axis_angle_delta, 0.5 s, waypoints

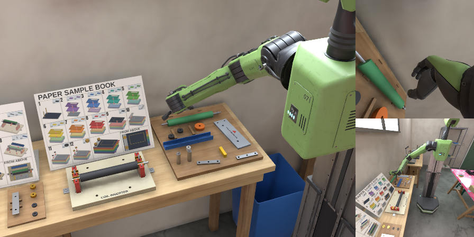R 137 -707 121, -63 -27 -73, 3 -95 32, 38, tips 15 20 124, 24 73 125, 7 74 126, -10 40 66. Base. Camera 634 622 1052, -26 -77 -58, -95 32 -1

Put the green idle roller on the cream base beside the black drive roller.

position: 0.0 -0.1 -8.3; rotation: 0.79 -0.61 0.01 11.1; gripper: 4.0; thumb: 0.0 0.0 0.0; index: 0.0 0.1 0.0; middle: 0.0 0.1 0.0; ring: 0.0 0.0 0.0
base: 0.0 0.0 0.0
